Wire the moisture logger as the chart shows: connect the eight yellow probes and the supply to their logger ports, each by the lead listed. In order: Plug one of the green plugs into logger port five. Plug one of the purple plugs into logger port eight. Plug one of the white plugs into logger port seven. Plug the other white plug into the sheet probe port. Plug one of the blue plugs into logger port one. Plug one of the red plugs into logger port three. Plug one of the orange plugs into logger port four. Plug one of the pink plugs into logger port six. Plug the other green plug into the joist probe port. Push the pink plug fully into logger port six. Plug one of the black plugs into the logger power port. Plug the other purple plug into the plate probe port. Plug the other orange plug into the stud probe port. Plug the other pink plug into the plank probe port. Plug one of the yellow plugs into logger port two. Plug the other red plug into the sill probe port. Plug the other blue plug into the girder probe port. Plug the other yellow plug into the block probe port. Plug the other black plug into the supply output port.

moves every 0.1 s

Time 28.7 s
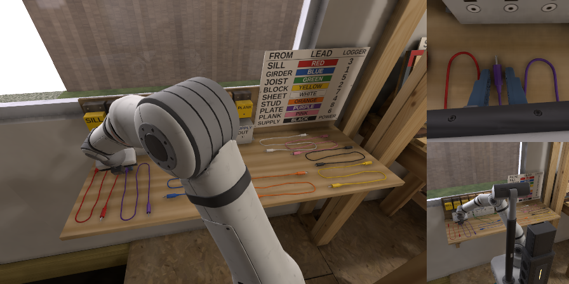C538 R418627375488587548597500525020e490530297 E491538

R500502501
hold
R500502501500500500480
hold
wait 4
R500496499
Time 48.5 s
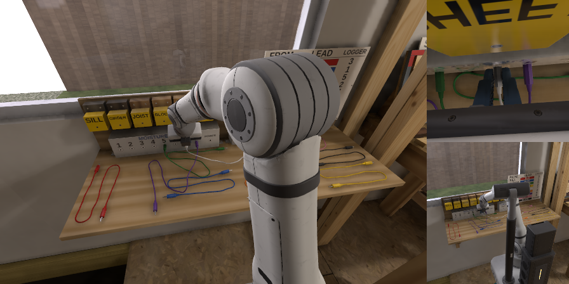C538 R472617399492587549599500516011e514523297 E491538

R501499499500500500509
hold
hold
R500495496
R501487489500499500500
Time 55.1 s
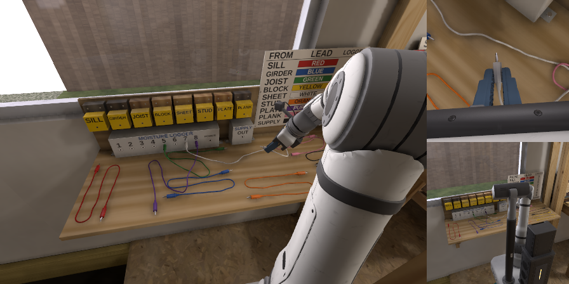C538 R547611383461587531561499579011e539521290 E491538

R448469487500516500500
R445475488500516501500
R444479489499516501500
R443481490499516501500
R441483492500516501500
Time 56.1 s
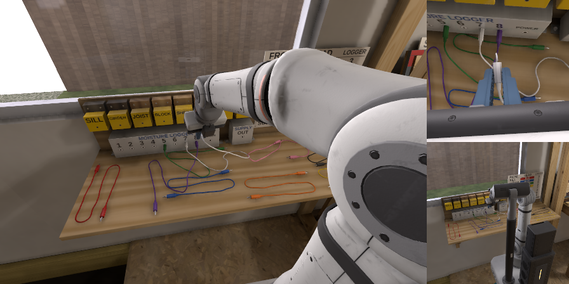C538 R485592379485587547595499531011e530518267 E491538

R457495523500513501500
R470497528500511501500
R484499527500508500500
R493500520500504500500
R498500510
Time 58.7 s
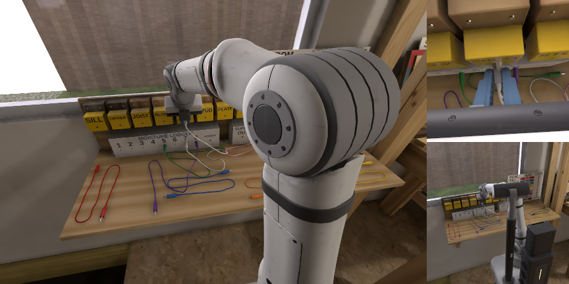C538 R473591398492586550599500516011e519520288 E491538

R501499498499500500510
R501499498499500500509
hold
hold
R501496497500501500500
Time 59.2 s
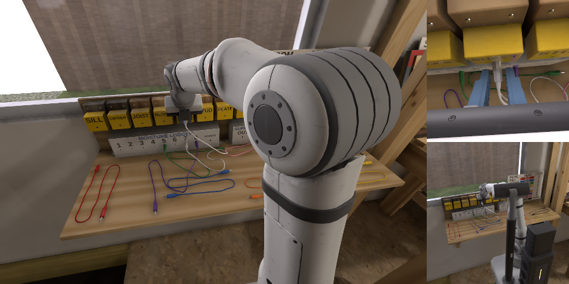C538 R474591397492587549599500516020e519520288 E491538

R503488490500503500500
R506483482500509500500
R510484476500518500500
R514490474500524499500
R519497474500526499500
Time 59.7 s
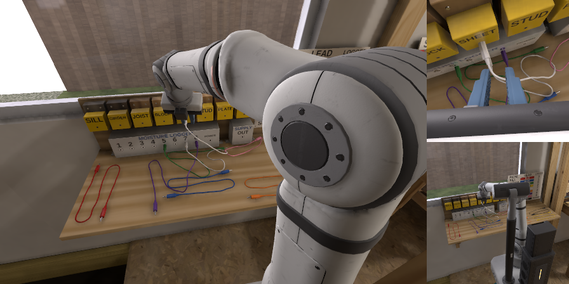C538 R479584387507586550599500488020e522519280 E491538

R522504476499527500500
R523509477499527500500
R522514479500526500500
R521518481500526500500
R520521483499526500500
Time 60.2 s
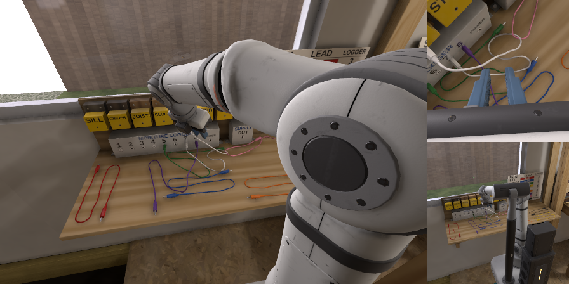C538 R490590375529586541582500442020e524518276 E491538

R519523486499527499500
R517525488499527499500
R515527489499526500500
R512529491500526500500
R510529493500526500500
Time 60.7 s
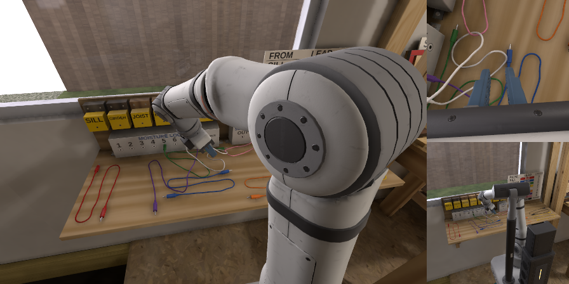C538 R498605369545587523545500411020e520519283 E491538

R508529495500525500500
R507526496500522500500
R505519497500515500500
hold
R501501500500501500500
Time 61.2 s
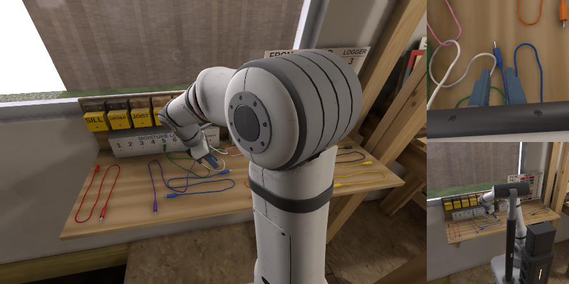C538 R501614368549587510519500402020e515521291 E491538

hold
hold
R507508501500494500500
R515517502500489500500
R519521503500489500500
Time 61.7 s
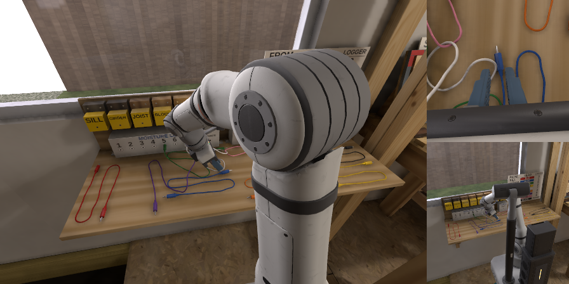C538 R505619369548587514529500404020e516521291 E491538

R517520503500491500500
R512517503
R508513502
R504507502
R501502500
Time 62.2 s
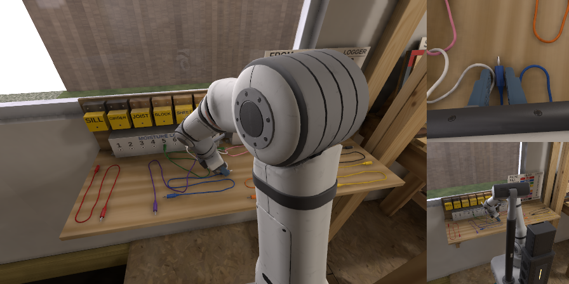C538 R510626370547587517534500406020e517521292 E491538

R500500500
hold
R500500500500500500480
hold
hold
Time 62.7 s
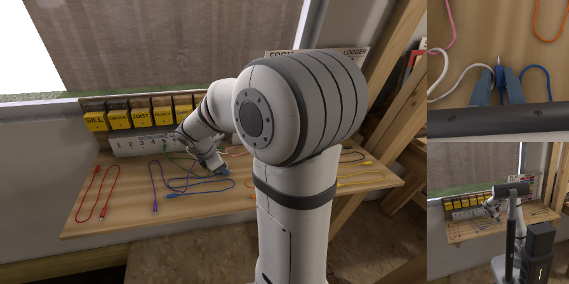C538 R510626370547587517534500406014e517521292 E491538

hold
hold
hold
R500498500500499500500
R499488499500498500500
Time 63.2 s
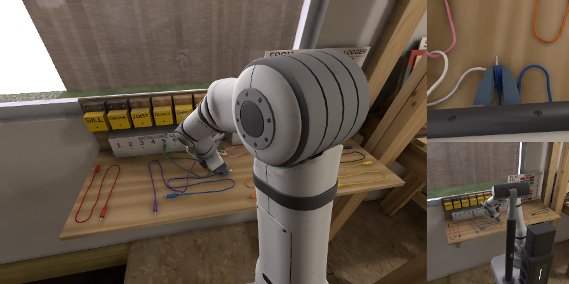C538 R510625370547587517535500406011e517521292 E491538

R496476498500497500500
R493464494500492500500
R489455491500486500500
R479450487500482500500
R467452487500481500500
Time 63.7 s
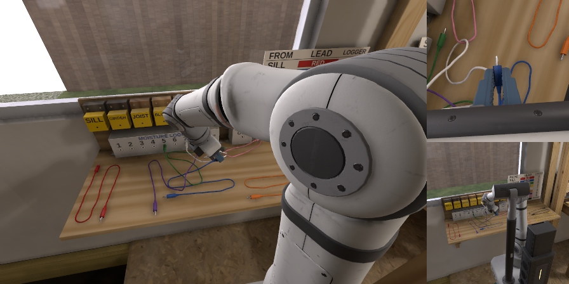C538 R502603365542586528555500417010e523518278 E491538

R454461488500480500500
R444471490499479500500
R437484493499479500500
R434494496500479500500
R433503499500479501500
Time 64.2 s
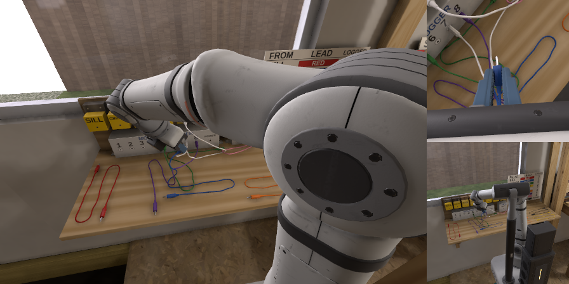C538 R471592362529586541582499443011e521518275 E491538

R432509501500480501500
R433514504500480501500
R434518506500479501500
R435522508499479501500
R436526511500479501500
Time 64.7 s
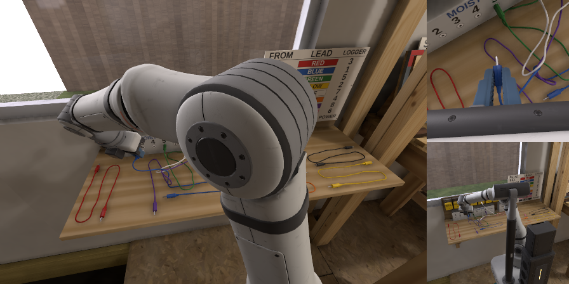C538 R436601365512587548597499477010e505522285 E491538

R439529516500479501500
R444531520500479501500
R454531525500481501500
R465528528501484501500
R479520527501488501500
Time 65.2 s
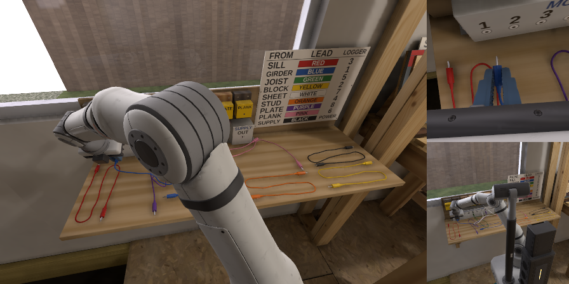C538 R412615376495587550599499511010e487531296 E491538

R489512524500492501500
R496505515
R499502506
hold
hold
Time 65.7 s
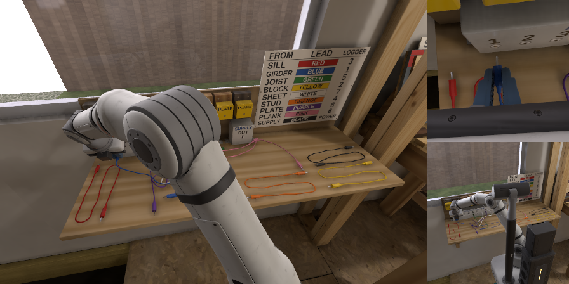C538 R411617382492587549599500515010e485534300 E491538

R499500504
R499500508
R499501508
R499500506
R499499506
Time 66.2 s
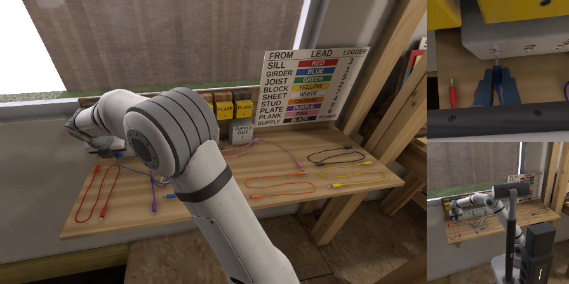C538 R410618385492587549599500515010e484535302 E491538

R499500507
R499500508
R499501510501500500500
R498501512
R498501511
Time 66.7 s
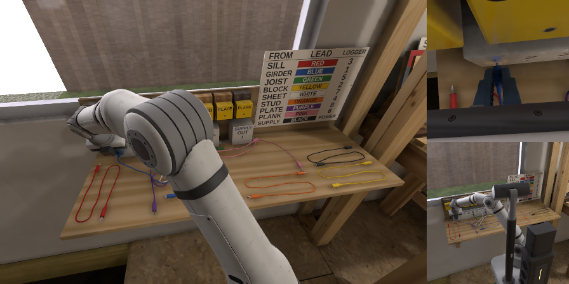C538 R409618389493587549599500515010e483537305 E491538

R498502511
hold
hold
R500501502
R500500499
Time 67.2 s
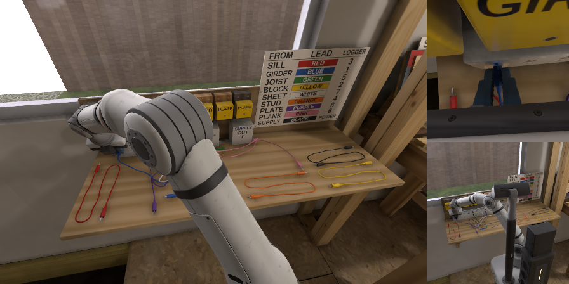C538 R409618389492587549599500515010e483537305 E491538

R500499498
hold
hold
R500499499500500500510
hold
hold
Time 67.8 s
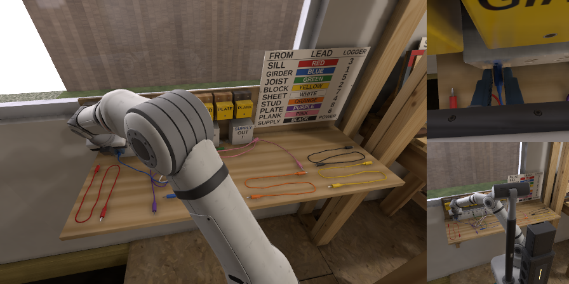C538 R409618388492586550599500515019e483537304 E491538

hold
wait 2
R501496496
R502489491
R500483483
R495482475
